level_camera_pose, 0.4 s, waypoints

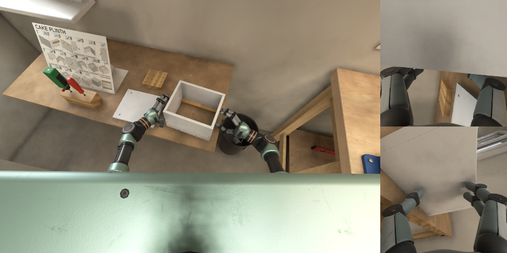R 151 691 365, -82 3 58, 12 -97 23, 80, tips 0 -48 146, 12 49 146, -12 48 146. L -109 689 449, 65 14 75, 3 98 -21, 79, tips 0 48 146, 12 -48 147, -12 -48 147. Base. Camera 774, 0 91 42, 100 0 0
R538673341418503558512403523080t500500500i500500500m500500500 L473672362565514575503598479079t500500500i500500500m500500500 B500500500

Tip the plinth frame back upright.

R534670343418503558512403522080t500497501i500492502 L476670361567514573503598479082t500503500i500500501
